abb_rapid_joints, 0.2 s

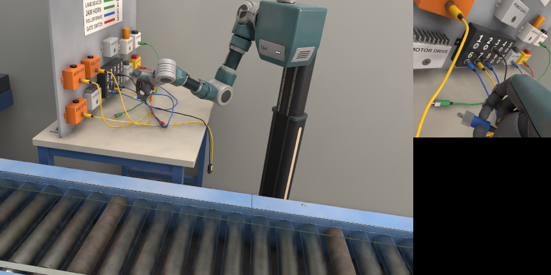R joints 18 1 -8 100 -56 -112 80, 498 -288 966, 11 -30 -95, -11 -95 29, 3, tips 18 33 107, 19 56 110, 6 46 62, -10 43 55, -23 42 51. Torso joints 804. Base. Camera 1139 989 1486, -56 -71 -43, -81 58 9
MoveAbsJ [17.9,1.5,-7.9,100.4,-56.0,-111.6,80.0], vmax, fine, tool0;
g_MoveTo 3.1;
Set_thumb [18.0,32.8,107.3];
Set_index [18.9,56.2,109.5];
Set_middle [6.5,45.7,61.8];
Set_ring [-10.0,43.3,55.5];
Set_little [-22.5,41.8,50.6];
Set_torso [803.9];
Set_base [0.0,0.0,0.0];

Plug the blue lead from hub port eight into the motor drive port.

MoveAbsJ [19.5,0.3,-2.4,96.7,-54.6,-110.1,87.8], vmax, fine, tool0;
g_MoveTo 0.0;
Set_thumb [18.0,44.9,99.4];
Set_index [22.3,37.4,95.5];
Set_middle [6.5,45.6,61.9];
Set_ring [-10.0,43.4,55.4];
Set_little [-22.3,41.8,50.7];
